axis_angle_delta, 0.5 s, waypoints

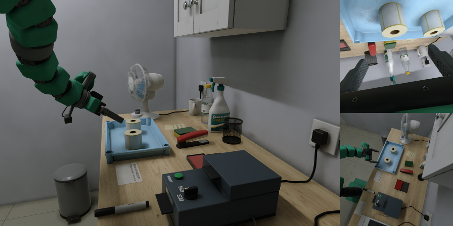R 406 494 155, 72 34 -61, -42 91 1, 110. Camera 402 -339 400, 26 93 -28, 96 -27 -1

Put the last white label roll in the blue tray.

done
